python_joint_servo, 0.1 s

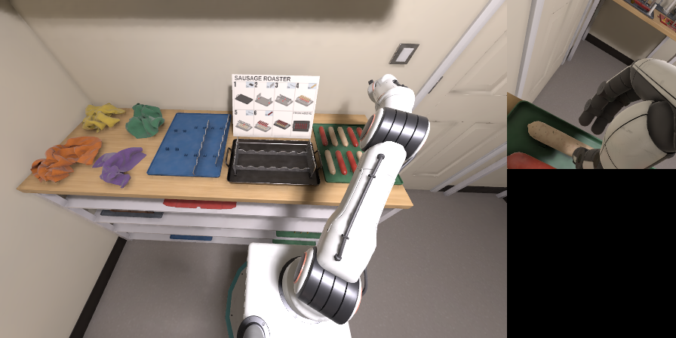R joints 26 48 60 -57 63 69, 742 -439 930, 14 -3 -99, 0 -100 3, 30, tips 21 41 177, 34 92 178, 9 92 178, -14 57 94, -30 55 85. Torso joints 477. Base. Head 3 53. Camera 16 159 1535, 60 3 -80, 5 -100 0
arm.servo_j([0.446, 0.841, 1.049, -0.990, 1.095, 1.204])
arm.gripper.move(0.030)
arm.move_thumb(0.021, 0.041, 0.177)
arm.move_index(0.034, 0.092, 0.178)
arm.move_middle(0.009, 0.092, 0.178)
arm.move_ring(-0.014, 0.057, 0.094)
arm.move_little(-0.030, 0.055, 0.085)
torso.move(0.477)
base.move(0.000, 0.000, 0.000)
head.move(0.052, 0.926)

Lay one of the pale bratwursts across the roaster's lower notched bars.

arm.servo_j([0.446, 0.843, 1.059, -0.994, 1.083, 1.219])
arm.move_thumb(0.021, 0.040, 0.177)
arm.move_index(0.033, 0.093, 0.179)
